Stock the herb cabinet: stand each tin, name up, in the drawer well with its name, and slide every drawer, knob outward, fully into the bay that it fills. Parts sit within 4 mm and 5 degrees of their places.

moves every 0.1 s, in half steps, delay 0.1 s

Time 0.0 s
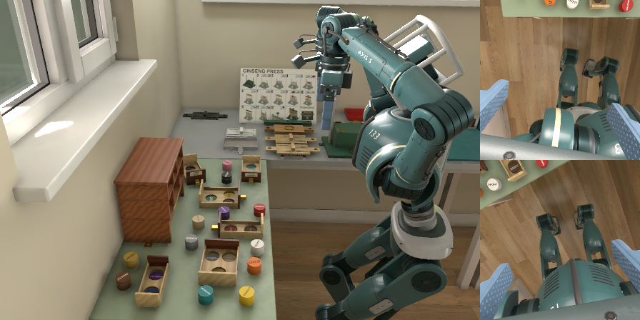C529 R564601540500600500526500597110e605565600 L557597481501600500525500597110e597572425

hold
L499500499
L497500494501498501500
L493502487501496501500
L489504477504494501500
L484504466506490503500e512516478
L480506456507486504500e517520472
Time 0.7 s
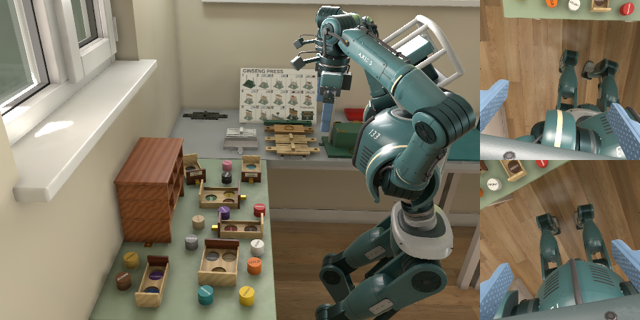C529 R564601541500600500526500597110e605565600 L555598477499600502522498598110e598575422

L477510447510486504500e518526466
L474516439510484504500e515534461
L471522433511482503500e515540458
L470530429511482503500e513548456
L470540426513484502500e512554455
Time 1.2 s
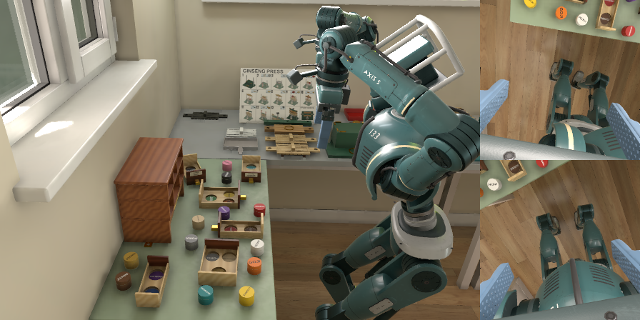C529 R564601540500600500526500597110e605565600 L548603459495599512506488599110e602584412

L470550426513484502500e509560455
L467560429514484500500e504566455
L466570436514488497500e496572459
L466582444513490496500e489578463
L464590457511494495500e482580467
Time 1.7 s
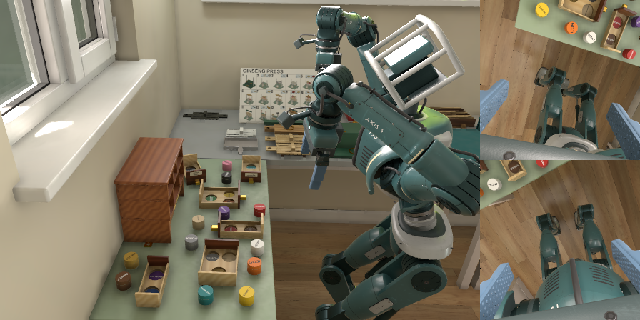C529 R564601540500600500526500597110e605565600 L540618443494597523495476597110e602603400

L462596472509498494500e472580474
L462602489507502493500e465580481
L462604506506508494500e458582488
L460602522503512494500e449576496
L461596538501518496500e442566503
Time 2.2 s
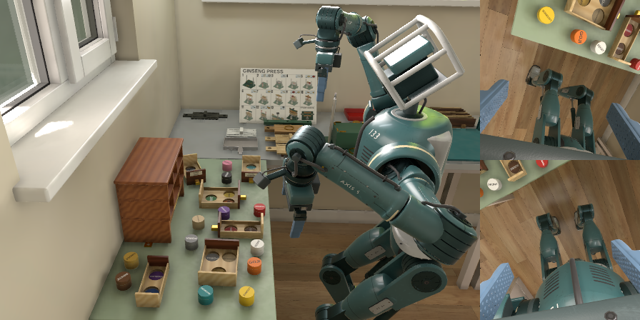C529 R564601540500600500526500597110e605565600 L530645440500595531495469595110e592624395

L465584550503524497500
L468568559501528501500e442550517
Re500496503 L472556563501532504500e442536520
Re499500501 L473548567500534506500e442524526
Re500504500 L473540570496534507500e439516529
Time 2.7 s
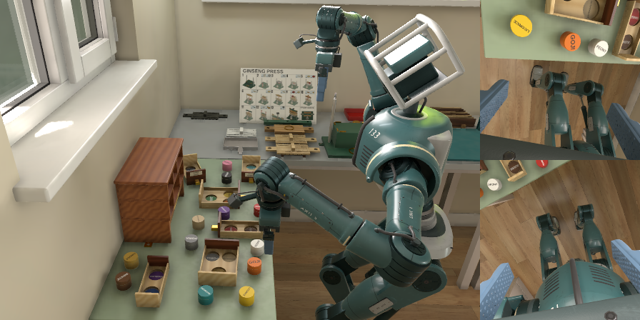C529 R564601540500600500526500597110e605565600 L521665456508595531522468592110e577636400

L476536567493534507500e440508530
L481530563491534508500e444498532
L483526558490532510500e449494533
L485522553488532511500e453488532
L485518548487530510500e456484532
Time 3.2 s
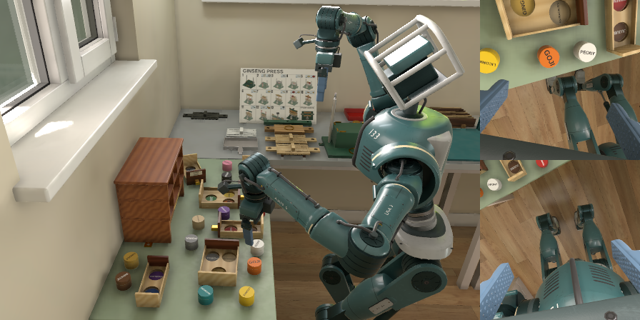C529 R564601540500600500525500597110e605565600 L516672471509597521549477584110e562636409

Re499500499 L487512541487526510500e461478532
L488510534487524510500e468476531
L490508527487522510500e473478526
L490506521489518508500e477478525
L491504517490516507500e481480521
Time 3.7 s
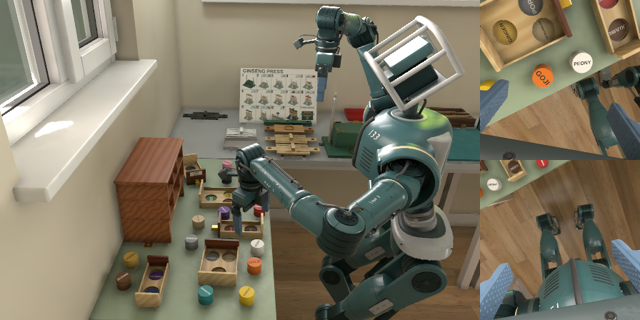C529 R564601540500600500525500597110e605565600 L512675480504600507569492572110e553630416

L494502511490512507500e487484515
L494500508491508506500e490484513
L497500506496506504500
L497500503499504501500
hold
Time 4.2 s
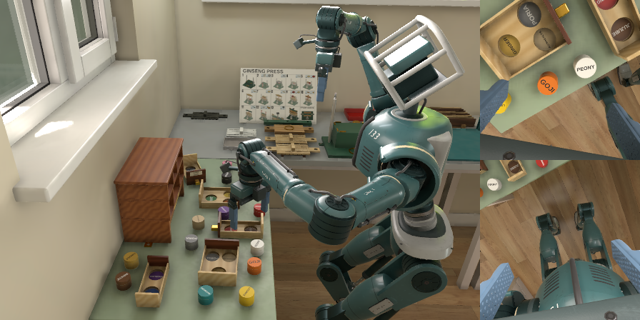C529 R564601541500600500526500597110e605565600 L511676483500600500575500566110e551627419

hold
hold
B504498502
B512493507
B523486513
B534479519
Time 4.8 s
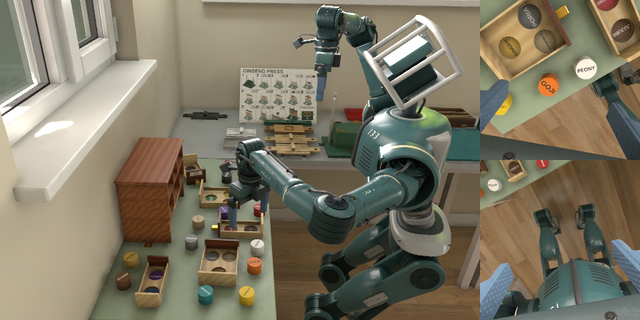C529 R562601542500600500524500597110e600565603 L509676483500600500574500567110e549627421

B543474524
B550471527
B554469530
B556467531
B556467531
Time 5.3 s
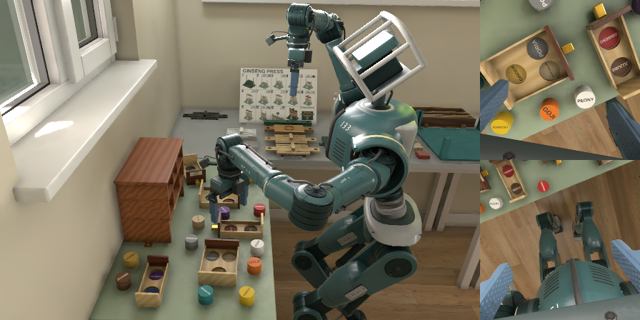C529 R536601556500600500514500599110e570565620 L490676493500600500567500574110e537627434

B553469530
B548472527
L501500499 B541476523
B532481518
B522488513
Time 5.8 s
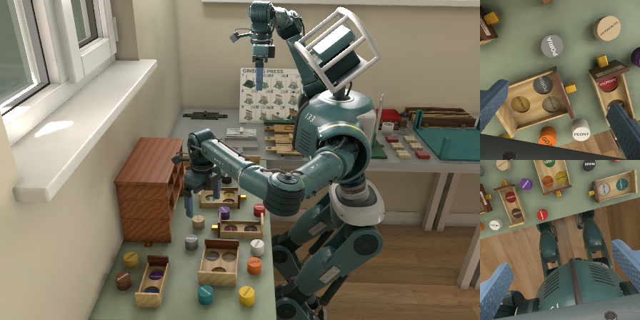C529 R514601566501600500505500600110e541565633 L474676498500600500560500580110e526627445

B511494506
hold
hold
hold
hold
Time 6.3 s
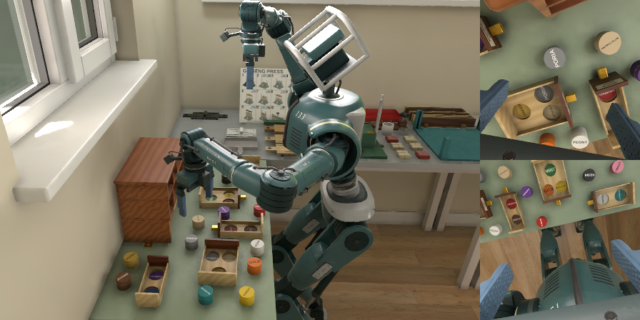C529 R511601567500600500503500600110e538565634 L471676499500600500559500581110e525627446

hold
hold
R491516508500500500460 L494518500500498500460
R481534518500502500460 L486542500500496500460
R468556531500504500460 L479568501500492500460
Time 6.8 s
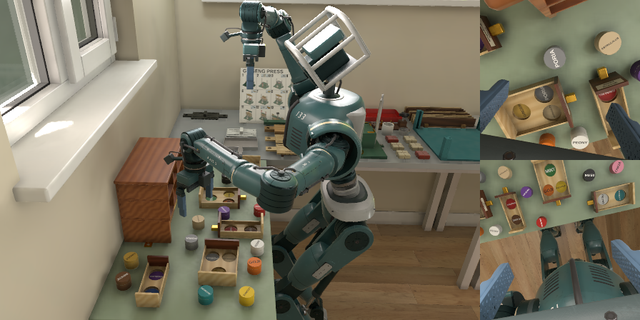C529 R510603568500600500503500600101e536566636 L471678499500600500558500581100e524629446

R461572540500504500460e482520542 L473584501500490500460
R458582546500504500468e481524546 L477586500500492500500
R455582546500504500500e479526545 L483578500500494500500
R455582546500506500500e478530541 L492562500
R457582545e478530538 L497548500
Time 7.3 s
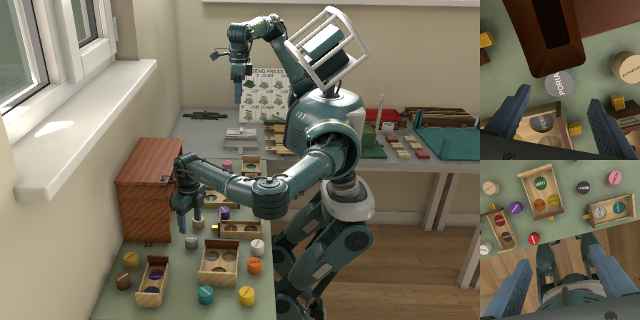C529 R498625580500600500508500600056e531573647 L465700499501600500552500585056e520636449

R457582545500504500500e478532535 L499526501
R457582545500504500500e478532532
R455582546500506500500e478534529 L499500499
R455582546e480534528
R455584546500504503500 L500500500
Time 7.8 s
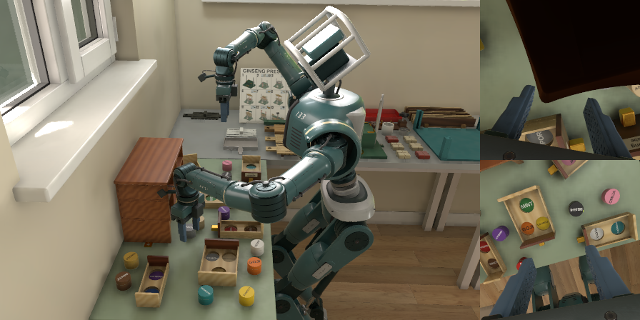C529 R487645591501600500512500599056e524582656 L465704499500600500553500585056e520637449

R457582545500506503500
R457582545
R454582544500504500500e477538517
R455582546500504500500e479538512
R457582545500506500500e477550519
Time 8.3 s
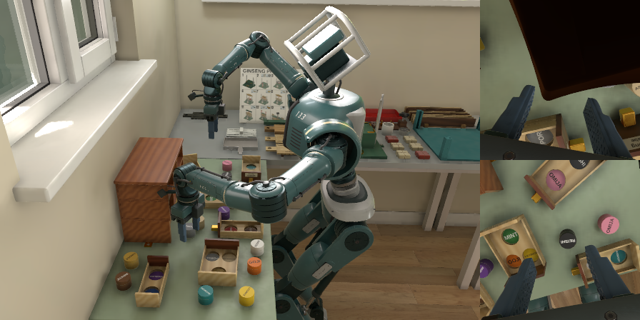C529 R474670604501600500516500599056e518593661 L465704499500600500553500585056e520637449

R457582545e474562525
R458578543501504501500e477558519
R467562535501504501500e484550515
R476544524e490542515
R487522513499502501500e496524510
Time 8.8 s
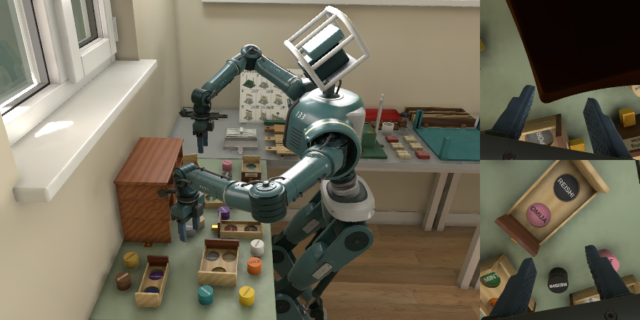C529 R466687613501600500519500598056e513607665 L465704499500600500553500585056e520637449

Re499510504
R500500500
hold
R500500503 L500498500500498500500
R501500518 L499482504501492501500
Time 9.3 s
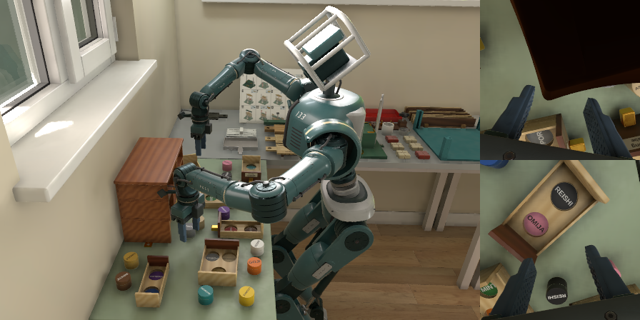C529 R464689614500600500520500598056e513608666 L465704499500600500552500585056e520637449

R502500540 L497464508503482506500
R503500567 L495460518504464510500
R503500586e539522554 L495470527504448513500
R503500595501500501500e543528556 L494482531504440516500
R504500593e544520549 L492490532503438517500
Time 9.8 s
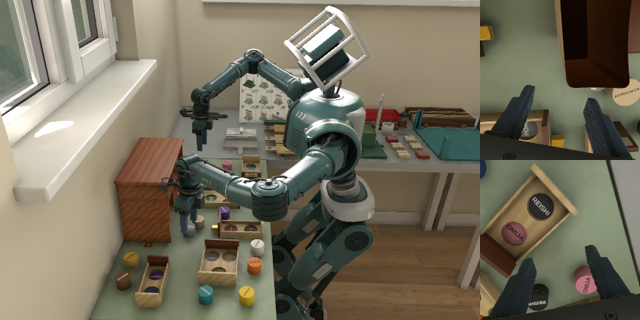C529 R465688630500600500520500598056e521612678 L464696503492600501524501597056e520635449

R503500575 L494498531503438517500
R502500554 L494502531500438517500
R501500527501500499500 L492514530497438517500e470498526
R500500508 L492524530495442515500e465506536
R500500500 L495536521497456511500e471516531
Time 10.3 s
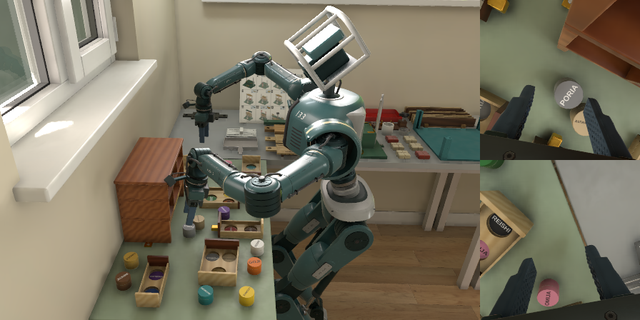C529 R465688644500600500520500598056e527615683 L461698512476596489464502593056e514635454

L498542513498474507500e483520520
L500530506500488503500
hold
hold
hold
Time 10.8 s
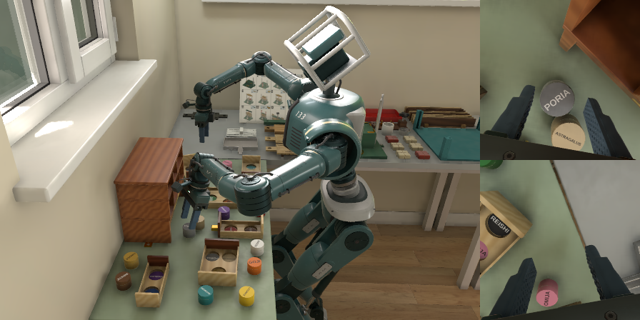C529 R466689644500600500520500598056e527614683 L461704514474596485453501588056e511638457

L500512497499502499500
L499522496
L500526497
L500520500500500500475
L500514500
hold
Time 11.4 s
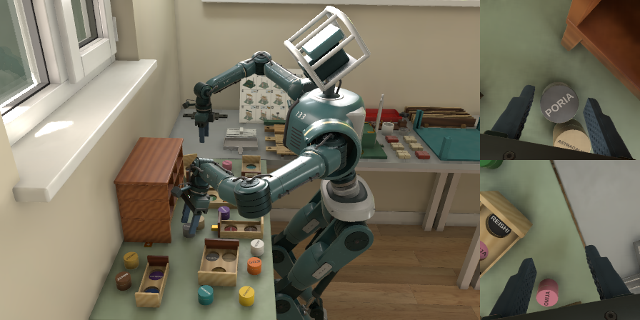C529 R466689644500600500520500598056e527614683 L461709513475596485453502588047e511640458

L500502500
hold
hold
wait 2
L500478500
L501452499
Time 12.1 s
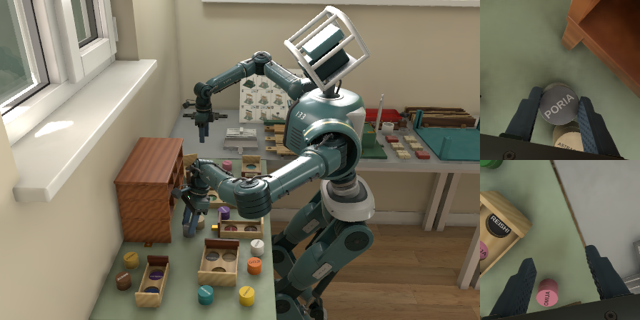C529 R465689644500600500520500598056e527614683 L461708513475596485453502588040e511640457

L509424489500498500500
L517412475500494500500e520458475
L536428448500486500500
L552458425500480500500
L562484409499476499500
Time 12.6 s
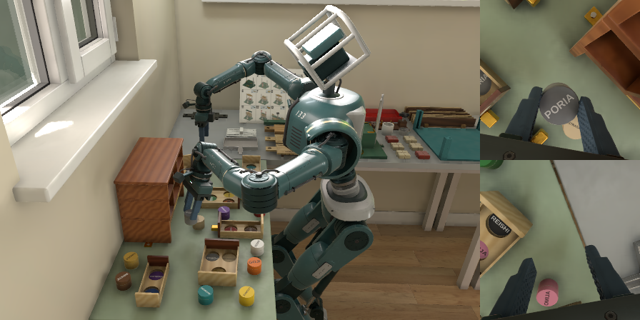C529 R465689644500600500520500598056e527614683 L467691506476596483447502585040e521632448

L564498411499476499500
L557518420500478500500
L546534436500482500500
L529544458499488499500
L514546480
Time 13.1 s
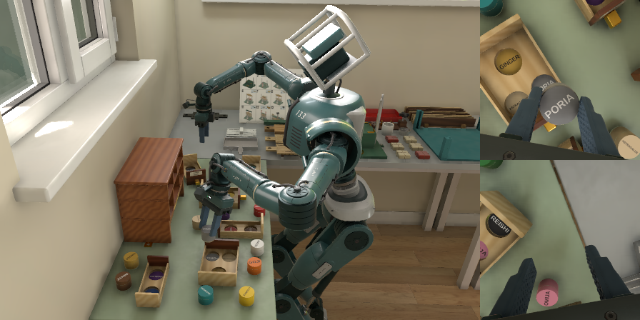C529 R466688644500600500520500598056e527614683 L482694486479596479432502574040e539635437

L506532494
hold
hold
hold
L497512500
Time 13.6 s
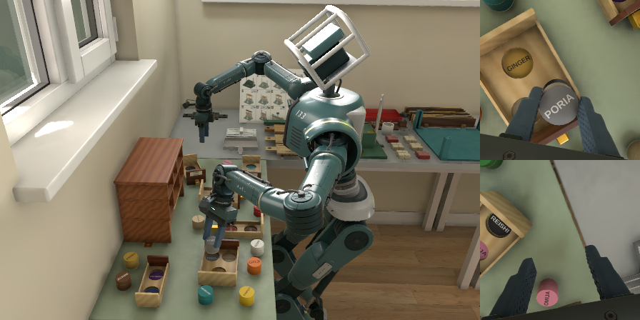C529 R466689644500600500520500598056e527614683 L483699484480596478432502573040e539636437

L497526500501498501500
L500532500
L501530501
L500524500
L500518500500500500510
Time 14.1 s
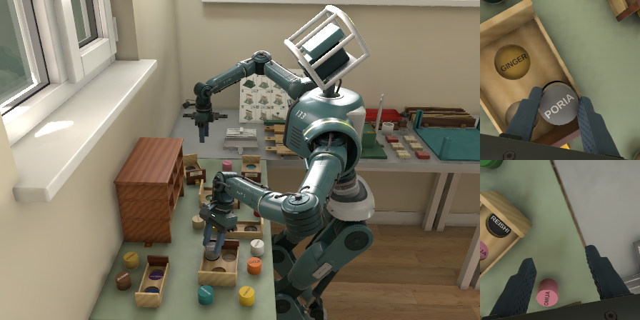C529 R466689644500600500520500598056e527614683 L483707484480596479431501572040e539638438

L500510500500500500506
hold
hold
L500500500
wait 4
L501484499
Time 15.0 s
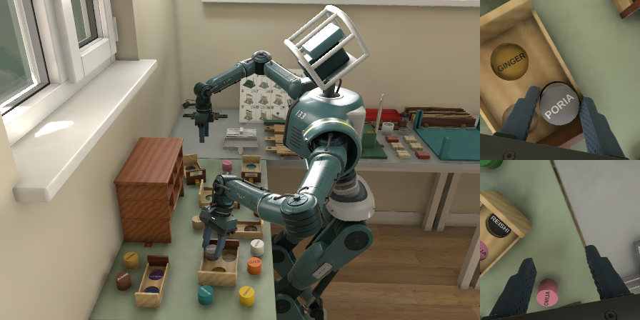C529 R466689644500600500520500598056e527614683 L483708484480596479431502572046e539638438

L509464497501500499500
L526448492504502496500
L547444482509504492500
L568460473512506486500
L584482469513508482510
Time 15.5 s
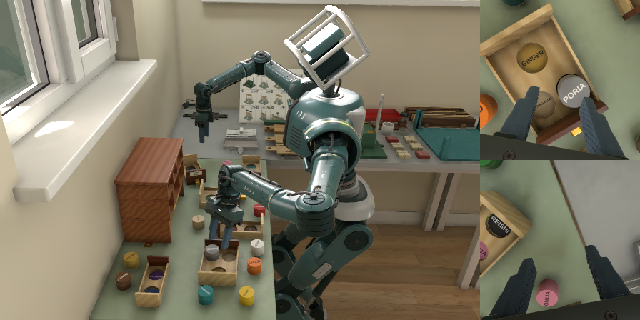C529 R466689644500600500520500598056e527614683 L494696480486598486434501575046e550635434

L588496468514508480500
L587502469516508482500e602502490
Re501506501 L577516473513506485500e589508497
L561530477510506487500
L536538485506504492500
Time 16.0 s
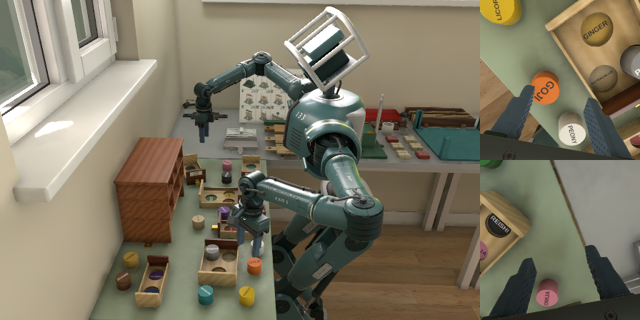C529 R466688644500600500520500598056e527615683 L513699474498600498438500579056e575635432

L519540493
L506524497500500497500
hold
L500500500
hold
L500502500
L500514500
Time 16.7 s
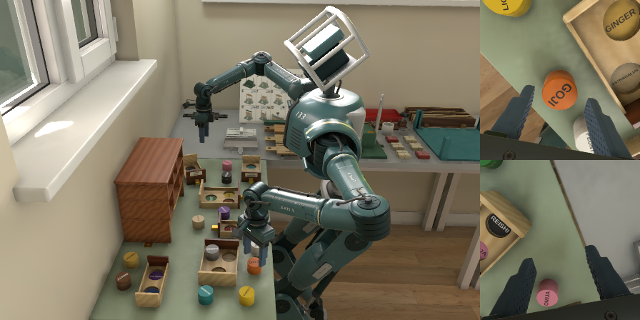C529 R466689644500600500520500598056e527615683 L515704473501600499439501579056e576635432

L500526500
L499526501
L500522500500500500475
L500514500
L500506500
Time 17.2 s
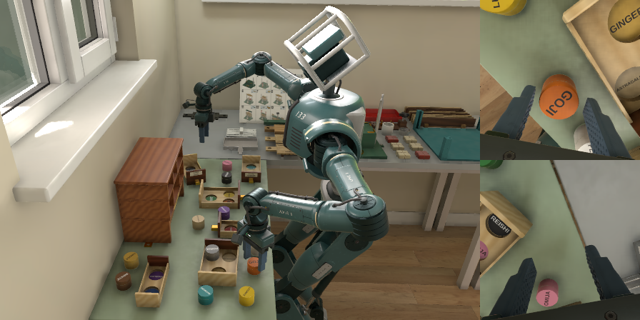C529 R466689644500600500520500598056e527615683 L515710473501600499439502579042e574635432

hold
hold
L500480500
L500456503
L498430510
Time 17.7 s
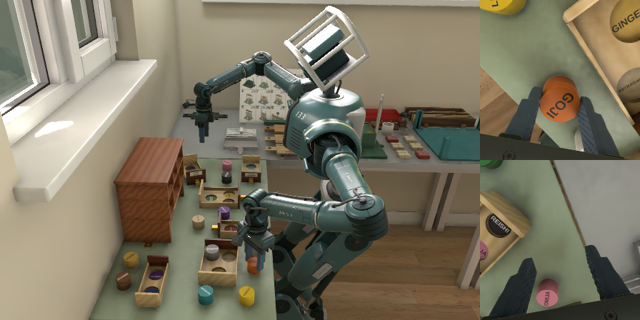C529 R465689644500600500520500598056e527615683 L515707473501600499439501579040e575635432

L494416523
L488428551
L482454579
L477478597
L476492604
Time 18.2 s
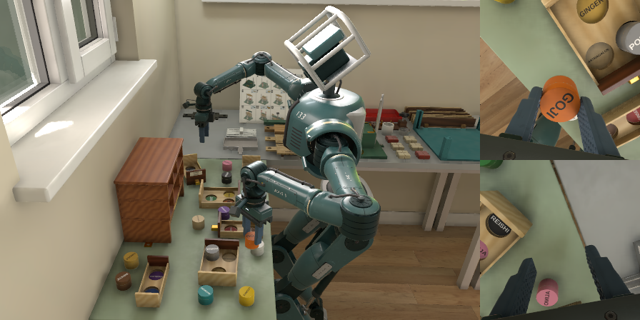C529 R466689644500600500520500598056e527615683 L511691488501600498439502579040e560634432

Re500500500 L477500606e371492530
L477502603e373490545
L474500603e377490555
L476500604e381492570
L476500604
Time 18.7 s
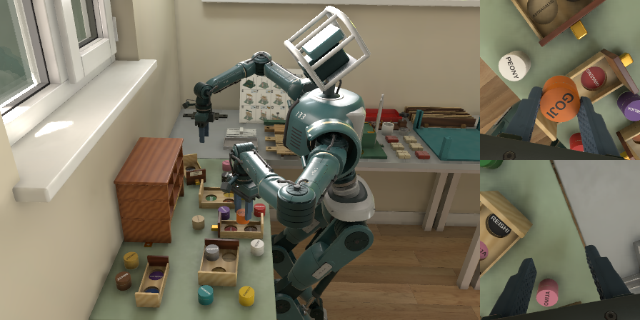C529 R466689644500600500520500598056e527615683 L505691513501600498439502579040e525632445

L476498604
L476498604
L477500603
L476502604
L476504601
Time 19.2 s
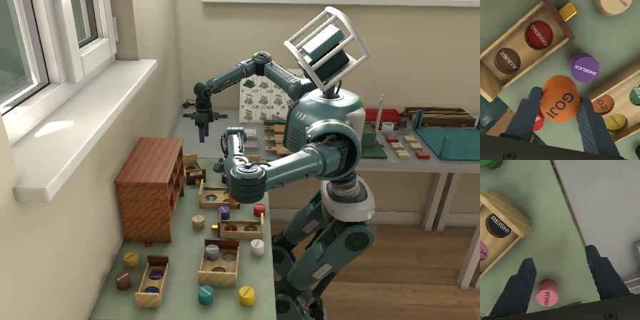C529 R465688644500600500520500598056e527615683 L498691541500600498439502579040e502632469

L480520586
L485536568501502501500
L491546539e485518542
L495544518
L499526504
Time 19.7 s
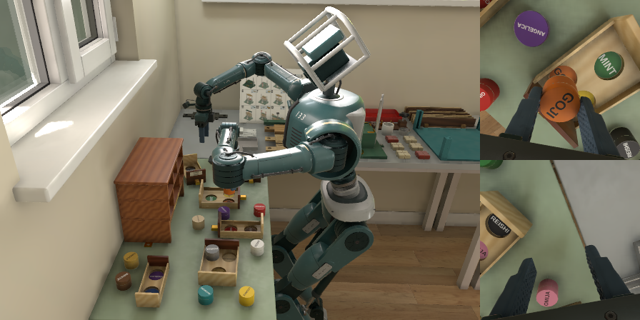C529 R466689644500600500520500598056e527615683 L494699558500600498439502580040e495636485

L500510500
hold
hold
L499512499
L497524500
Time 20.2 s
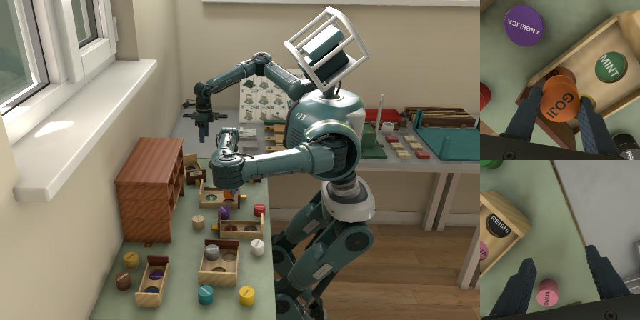C529 R466689644500600500520500598056e527615683 L494702559500600498439501580040e495637485

L497530500
L500528500
L500522500
L500516500500500500510
L500510500500500500506
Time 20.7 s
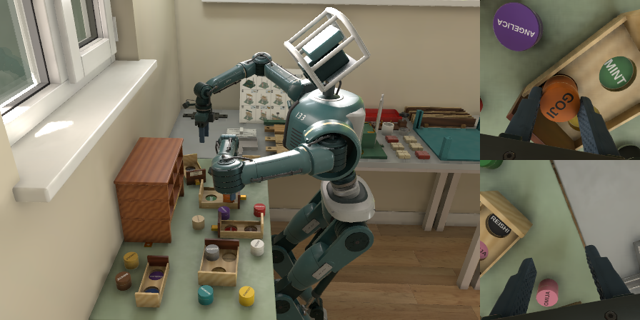C529 R466689644500600500520500598056e527615683 L493708559500600498439501580040e495641485

hold
L500502500
hold
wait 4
L500484500
L499466496
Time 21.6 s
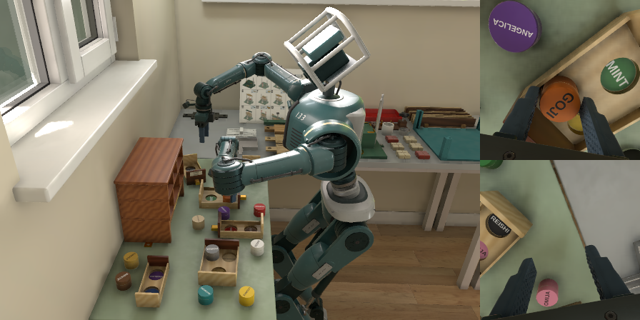C529 R466689644500600500520500598056e527615683 L494709559500600498439501580046e495641485

L495448480
L494440462500498500500
L490454438e522466442
L486480425500498500510
L486510428
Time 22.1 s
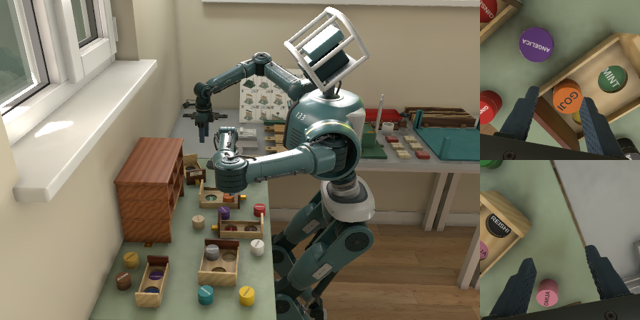C529 R466688644500600500520500598056e527615683 L491696547499600498438501579047e500634473

L490532443
L495538466499500499500
L497534486
L499522496
hold
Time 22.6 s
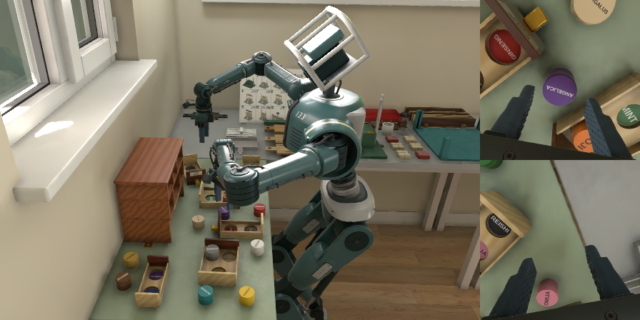C529 R466689644500600500520500598056e527615683 L490704538500600498438502579056e504638466

hold
hold
L500514500
L500526500
L500528500500502500500
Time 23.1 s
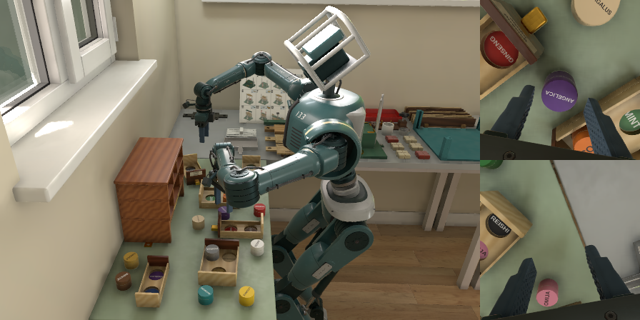C529 R466689644500600500520500598056e527615683 L490708538500600498438502579056e504639466

L500522500501502501475
L500514500
L500506500500500500500
hold
hold
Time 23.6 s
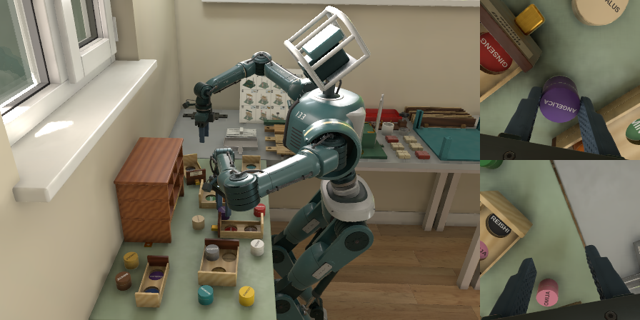C529 R466689644500600500520500598056e527615683 L490710538500600498439501579040e504641467

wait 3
L500480500
L501454499
L497426494
Re500500500 L495412486e510450485
L484424457500498500500
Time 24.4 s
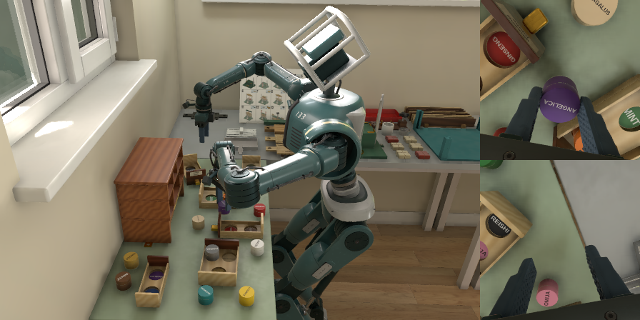C529 R466689644500600500520500598056e527615683 L490699538500600499439501579040e506634464

L472448427500496500500
L465474406499494499500
L464490399499494499500
L462498398500494500500
L461500399500494500500
